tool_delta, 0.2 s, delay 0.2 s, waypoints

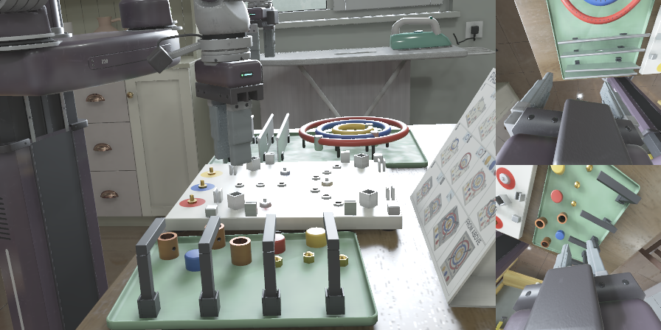R -34 189 717, -1 100 0, 53 0 -85, 32. L 30 131 1505, 0 100 0, -41 0 -91, 94. Base. Camera 383, -2 28 96, 100 7 0

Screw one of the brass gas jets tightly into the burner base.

R548497586499500424500 L500499500 B500500500
